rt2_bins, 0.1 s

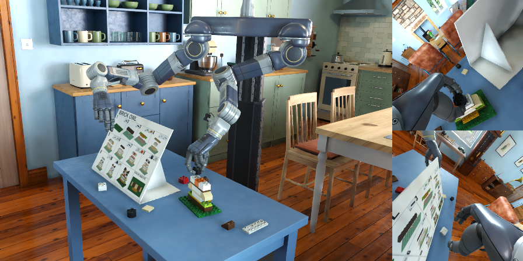R 451 -451 241, 0 0 -100, 71 70 0, 46, tips 15 16 125, 24 77 126, 6 77 125, -10 40 66, -22 39 59. L 483 -52 135, 0 -1 -100, -76 65 0, 25, tips 15 -26 124, 24 -66 126, 6 -66 125, -10 -43 55, -22 -42 51. Base. Camera 1640 351 641, -90 -32 -28, -34 94 3

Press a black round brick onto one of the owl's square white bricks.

0 128 128 128 128 128 128 133 128 128 128 128 128 128 128 128 128 128 128 128 128 128 128 128 128 128 128 128 128 228 128 128 128 128 128 128 128 128 128 128 128 128 128 128 128 128 128 128
